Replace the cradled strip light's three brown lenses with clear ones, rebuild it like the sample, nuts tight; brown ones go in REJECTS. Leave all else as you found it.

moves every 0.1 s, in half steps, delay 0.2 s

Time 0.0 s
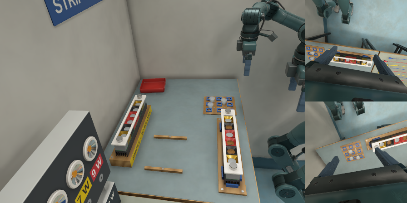C534 R589620472500600500472500404110e629578535 L602616400500600501473501404110e647569340

hold
B501501500
B503504501
B505509502
B508514504
B510518505
B512521506
B515525506
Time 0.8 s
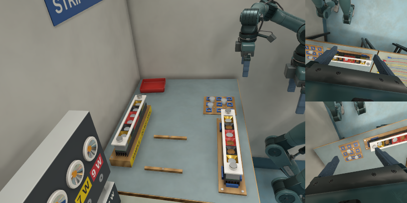C534 R585620468500600500472500404110e624578530 L599616395500600501474501404110e644569335

B517528507
B518531508
B519533509
B521536509
B522537510
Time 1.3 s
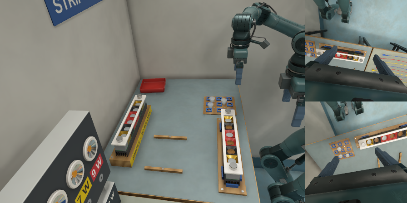C534 R572620453500600500475500403110e609578515 L588616381500600501476501403110e634569321

B522538510
B522538510
B522538510
B522537510
B521536509
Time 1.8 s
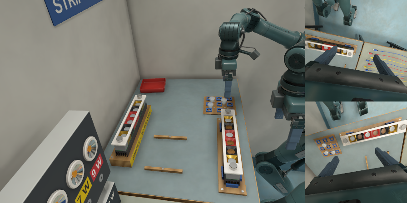C534 R556620432500600500479500402110e589578495 L574616361500600501480501402110e622569302

B520535509
B519533509
B518530508
B516527507
B513523506
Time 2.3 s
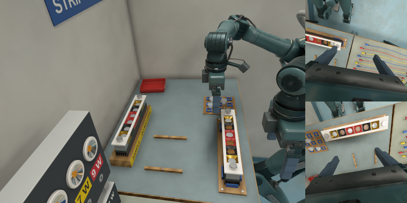C534 R541620412500600500482500402110e573578477 L561616341500600501483501401110e612569285

B511519505
B509516504
B507512503
B505507502
hold
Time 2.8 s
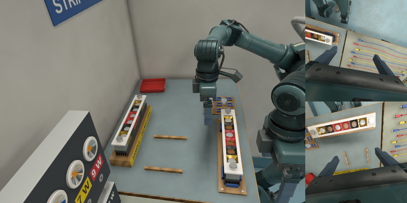C534 R532620401500600500484500401110e564578467 L555616330500600501485501401110e607569276

hold
hold
hold
hold
hold
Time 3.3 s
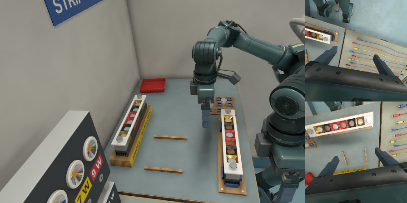C534 R531620399500600500484500401110e563578466 L554616329500600501485501401110e606569275

R510498515500500500470
R522496535
R538494560500502500500
R549492579
R554490587500502500500
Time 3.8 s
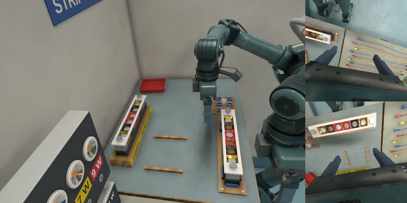C534 R535620404500600500484500401094e564578470 L554616329500600501485501401110e606569275

R555490589e549500589
R557490590501502498500e556500587
R557490590501504498500
R557490590
R555492589502502499500
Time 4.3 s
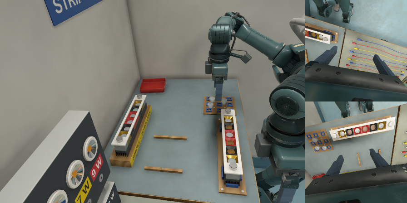C534 R551617430499600499482499402080e579578499 L554616329500600501485501401110e606569275

R549492579502502499500
R541492565
R529494545e543508532
R518498527
R507498512
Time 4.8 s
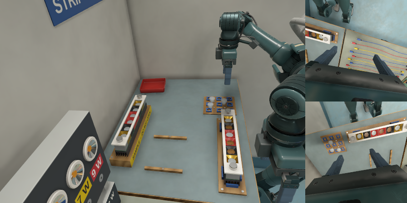C534 R562615448499600500480500402080e592583512 L554616329500600501485501401110e606569275

hold
R500500500
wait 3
L501500498502498501500
L500498494504496501500
L501498490504496501500e510510492
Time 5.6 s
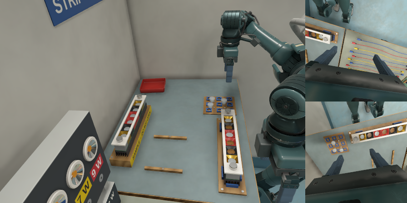C534 R564615451500600500480500402080e595583515 L554616329500600501486501401110e606570275

L499498487506494502500e513512491
L500498485508492502500e514518487
L500500484510490501500e515524483
R500500500500502500500 L503500482512490501500e515530483
L501500482512490501500e515534481
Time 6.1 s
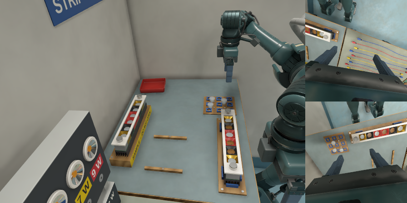C534 R564615451500600500480500402080e595583515 L554615326498600507491507401110e610574272

L500502484514490502500e513538481
L500504485516490500500e511542480
L500504485516492500500e509546482
L497506487517492498500e505548483
L496508493519494499500e498552483
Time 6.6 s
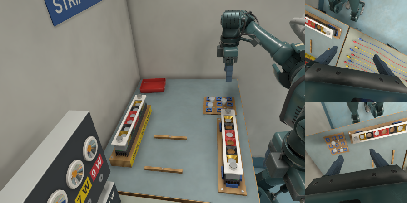C534 R564615451500600500480500402080e595583515 L554616322497598520500520402110e613586267

L495510497519496499500e491554485
L493510502519498499500e482554489
L490510508518500496500e478552490
L489508511516504496500e469548494
L489508518513506497500e464544497
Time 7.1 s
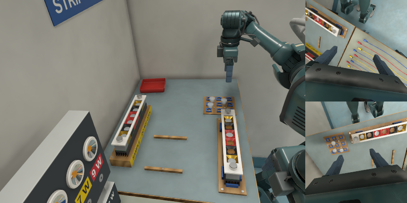C534 R564615451500600500480500402080e595583515 L552618321497593537504537407110e610600263

L488506524513508497500e459538499
L486502529511510497500e451534504
L486500531507512498500e446526508
Re501498498 L487498534503514497500e443518512
L486496536501514498500e444508516
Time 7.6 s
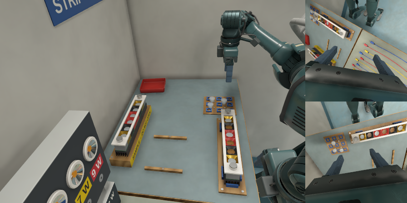C534 R564615451500600500480500402080e595583515 L549619327503588547499548412110e598610263

Re502500501 L487490540496514499500e442496518
L487490540494514500500e445486521
L490488537491514502500e448478524
L491486533489512501500e453474523
L492484529487510503500e456466526
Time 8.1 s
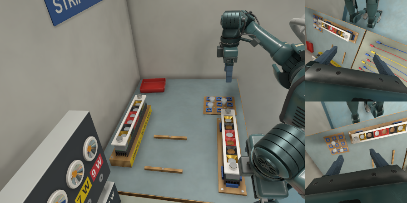C534 R564615451500600500479500402080e596583515 L545617337510589544488545411110e583608268

L495484528484510504500e465460524
L496484524482508504500e471454523
L495484519481504503500e475452524
L496484515480502505500e484452521
L497484512481502508500e488454522
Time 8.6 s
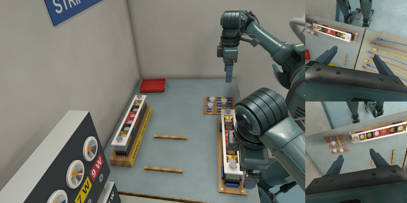C534 R564615451500600500479500402080e596583515 L544613344511594531479533408110e575600273

L497482510483500508500e492456521
L497484505484500506500e495458519
L497484503484498504500e500460516
L498486501486498505500e502464515
L498488501486498505500e503468513
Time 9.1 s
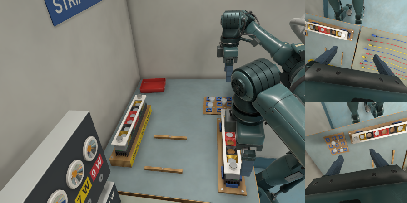C534 R564615451500600500480500402080e596583515 L543608347505599512477513404110e572585280

L498488499488498505500e503472513
L500490500491498504500e504478509
L501492498493498502500e505484505
L501496498495498503500
L498498499
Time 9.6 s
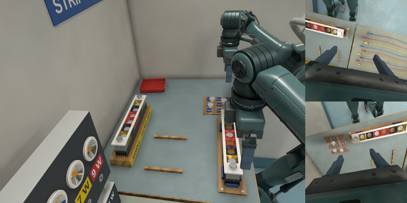C534 R564615451500600500480500402080e596583515 L542606347501600502479502402110e573579283

hold
L500500500
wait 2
R500502500 L500502500
R500512500e498514499 L500510500e502510501
R500526500e498530499 L500526500e502524501
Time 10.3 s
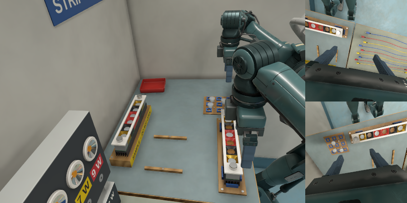C534 R564615451500600500480500402080e596583515 L542605347500600500480500402110e573578283

R500540500e498542499 L500540500e500538500
R500550500e499546502 L500550500e499546498
R500550500e499544502 L500550500e499546498
R500542500e500540500 L500542500e501540498
R500536500e500538500 L500536500e502538501
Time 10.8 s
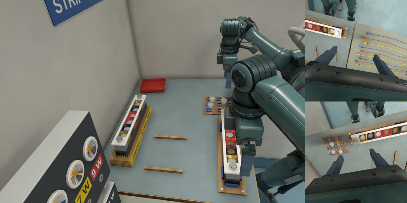C534 R564625451500600500480500402080e595594515 L542615347500600500480500402110e573588283

R500540500e500540500 L500540500e500540500
R500540500e500540500 L500540500e500540500
R500538500e500538500 L500538500e500540500
R500532500e501536498 L500532500e499536502
R500522500e501530496 L500522500e501530504
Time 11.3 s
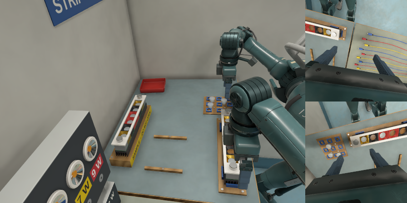C534 R564635451500600500480500402080e595602515 L542625347500600500480500402110e573597283

hold
hold
hold
hold
hold
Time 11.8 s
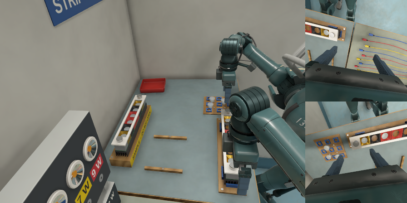C534 R564639451500600500480500402080e595608515 L542629347500600500480500402110e574602283

E494500
E473498
E442496
E411493
E395492
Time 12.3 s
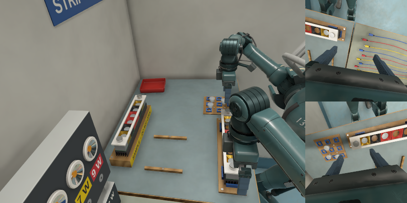C534 R564639451500600500480500402080e595608515 L542629347500600500480500402110e573602283

E398492
E422494
hold
hold
hold
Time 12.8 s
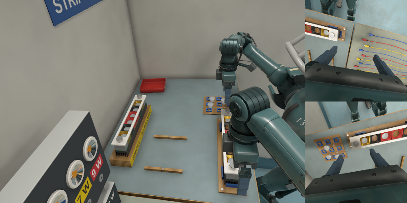C534 R564639451500600500480500402080e595608515 L542629347500600500480500402110e573602283

hold
hold
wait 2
L503506514500500500470
L505510532
L511518556
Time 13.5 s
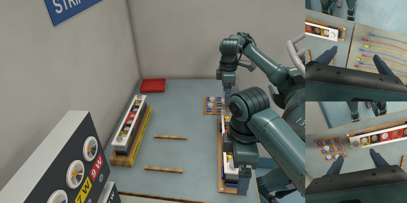C534 R564639451500600500480500402080e595608515 L543630348500600500480500402109e573602284

L514524573
L516528583500498500500e470470548
L514528584e471470552
L514524571e474476549
L511520557e480484541
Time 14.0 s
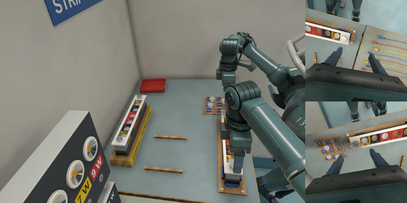C534 R564639451500600500480500402080e595608515 L546636367500600499480499402080e566596295

L507514540
L504508524
L501502510
hold
L500500500
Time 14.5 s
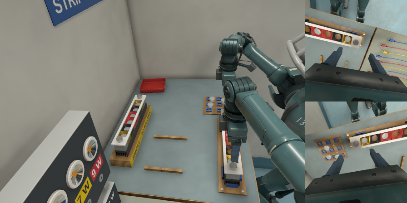C534 R564639451500600500479500402080e595608515 L548640376500600500480500402080e562593302

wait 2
R500502500500518500460 L502510499500516500460
R502504499500540500460 L502524499500534500460
R502506499500568500460 L504540499500558500460
R502508499500590500500e515484501 L506552500500574500500e481532494
R502510499500602500500e517482501 L506552500500574500500e482530496
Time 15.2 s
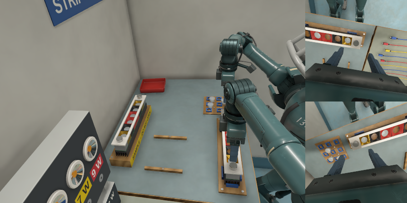C534 R564640451500600500460500408064e596607515 L549643376500600500463500407064e560597301

R504510499500604500500e515484499 L504544499501564502500e484526497
R504510499500604500500e515484499 L500530500501544502500
R503510497501604502500e515484499 L500518500500526500500
R504510499501604502500e514484497 L500508500500512500500
R502510499500604500500e514484497 L500502500500504500500
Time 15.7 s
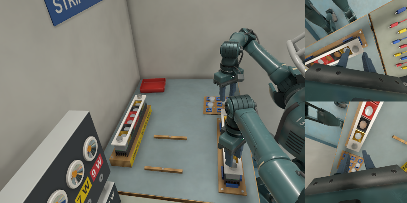C534 R565643450500600500402500479038e600603515 L550654376500600500420500441038e556603300

R502510499500604500500e514484497
R504510499500604500500e513484495
R504510499501604502500e513484495
R502510499501602502500e513482495
R502510499500602500500e514480493
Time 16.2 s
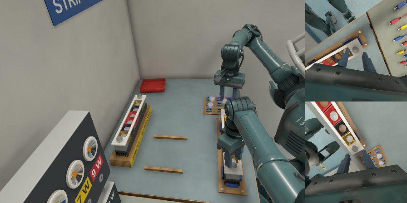C534 R566646450500600500427500569038e604598514 L550655376500600500418500443038e556604300

R504510499500604500500
R502510499500604500500
R502510499501604502500e514480491
R502510499501604502500e515476489
R502510499500604500500e508488493
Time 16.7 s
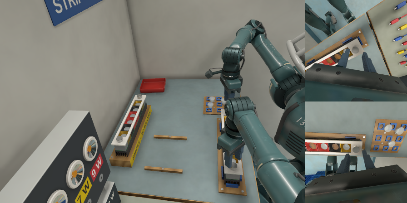C534 R566648450500600500505500600038e607594512 L550655376500600500418500443038e556604300

R500512500500604500500e501496497
R500512500500602500500e498500501
R502508499500592500500e498502501
R500508500500576500500
R500506500500554500500
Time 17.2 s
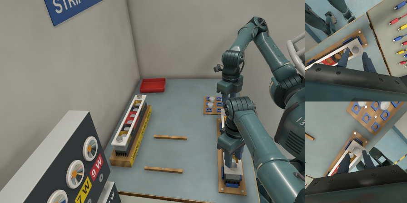C534 R566651450500600500589500545038e609592511 L550655376500600500418500443038e556603300

R500502500501534502500
R500500500500516500500
hold
R500500500500500500500
hold
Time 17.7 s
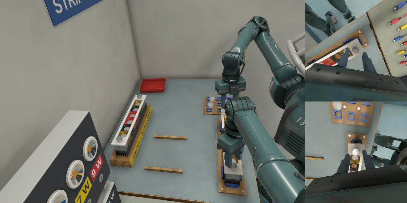C534 R566652450500600500599500510038e609590511 L550655376500600500418500443038e556604300

hold
R500510500500514500500 L503518501498520501497
R500522500500528500500 L503534501498540501500
R499530498500540500500 L501536502500542500500
R500532500502546499500 L501528502500534500500
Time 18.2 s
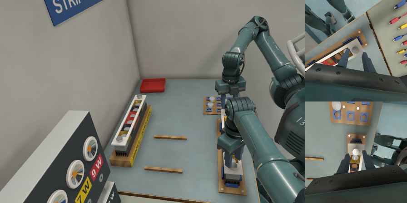C534 R566654450500600500600500503038e609590510 L550657376500600500412500452035e555606301

R500526500500538500500 L503516501500520500500
R500516500500524500476 L500504500500508500478
R500508500500512500500
hold
L500500500
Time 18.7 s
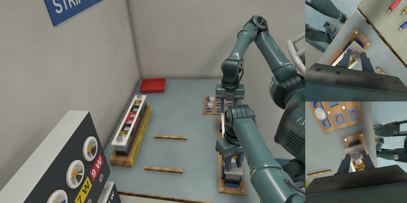C534 R566660450500600500596500472027e608589509 L551662377500600500404500472025e553609301

R502500499500492500500 L500500500500490500500
R500500500500454500500 L500500500500452500500e508484499
R500500500500412500500 L500500500500412500500
R499500498500392500500e487522513 L500500500500394500500
R499500498499390498500 L500500500500390500500
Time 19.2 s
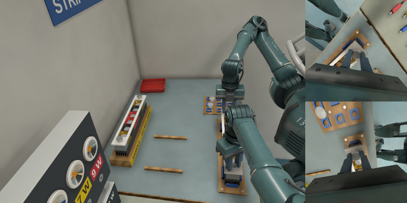C534 R566660450500600501599500484025e608591510 L551662377500600500409500458024e554607301

R499500498499390498500 L500500500500388500500e513474502
R499500498499388498500 L501500502500388500500
R499500498499388498500e491522510 L501500502500390500500e516472503
R499500498499390498500 L501498502502390499500
R499500498499390498500 L501498502502390499500e516472505
